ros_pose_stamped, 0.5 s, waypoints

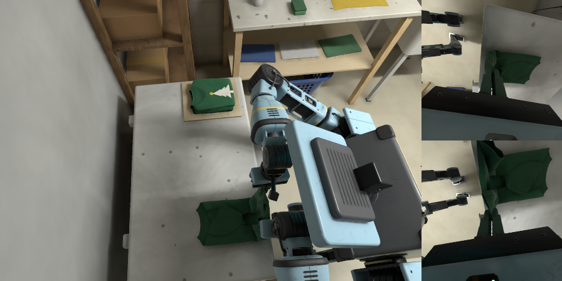R 391 -73 1003, 8 12 -99, 99 7 9, 5. L 392 65 1003, 9 -13 -99, 99 -7 10, 4. Base. Camera 571 228 1940, -2 -48 -88, -100 9 -3
right_pose: {position: {x: 0.3908, y: -0.0732, z: 1.0034}, orientation: {x: -0.677, y: -0.732, z: -0.070, w: 0.011}}
right_gripper: {position: 0.0047}
left_pose: {position: {x: 0.3921, y: 0.0647, z: 1.0032}, orientation: {x: 0.730, y: 0.679, z: -0.009, w: 0.078}}
left_gripper: {position: 0.0042}
base: {forward: 0.0000, left: 0.0000, turn_left: 0.000}

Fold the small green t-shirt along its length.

right_pose: {position: {x: 0.4460, y: -0.0743, z: 0.9876}, orientation: {x: -0.681, y: -0.727, z: 0.001, w: 0.087}}
right_gripper: {position: 0.0032}
left_pose: {position: {x: 0.4480, y: 0.0624, z: 0.9878}, orientation: {x: 0.725, y: 0.684, z: -0.082, w: 0.007}}
left_gripper: {position: 0.0026}
base: {forward: 0.0002, left: 0.0000, turn_left: 0.000}
